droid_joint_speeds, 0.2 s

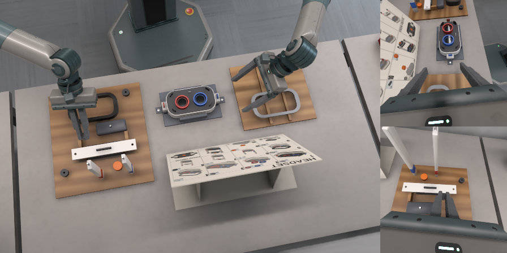R joints 66 68 -80 115 -137 69 71, 640 -447 86, 55 -16 -82, -27 -96 1, 11. L joints 63 31 -61 80 92 -78 126, 681 92 88, -4 -56 -82, -100 7 0, 106. Torso joints 695. Camera 1052 -258 1218, -27 12 -95, 35 94 2

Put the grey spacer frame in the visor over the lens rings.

[0.04, -0.07, -0.01, 0.14, 0.29, -0.35, -0.84, 1.00, 0.08, 0.06, 0.11, -0.79, 0.24, -0.33, -0.97, 0.12, 0.000]
